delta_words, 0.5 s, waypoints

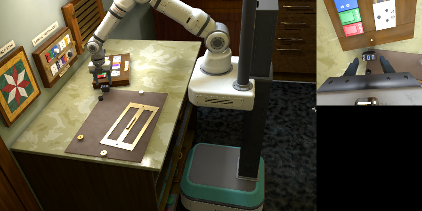R -379 876 1401, 0 100 1, 100 0 -5, 62. Base. Camera 940, -6 60 80, 100 9 0

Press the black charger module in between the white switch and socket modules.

R down 21 tipaway 0 close 40 B501500500
